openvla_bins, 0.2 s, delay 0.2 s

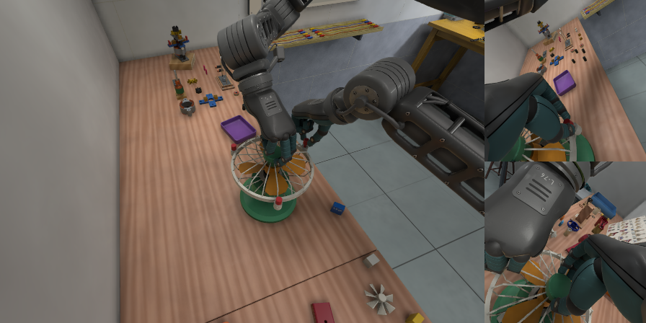R 72 -21 490, 2 65 76, 49 65 -58, 38, tips 15 15 124, 24 68 126, 6 68 125, -10 42 56. L 158 -56 543, 1 64 77, 56 63 -53, 1, tips 15 -35 124, 16 -58 125, 7 -45 63, -10 -43 56. Base. Camera 560, -1 -64 -76

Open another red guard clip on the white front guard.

128 128 128 128 128 128 62 128 128 128 128 128 128 128 128 128 128 128 128 128 131 131 128 128 128 0 128 129 128 128 127 128 128 128 128 128 128 128 128 128 128
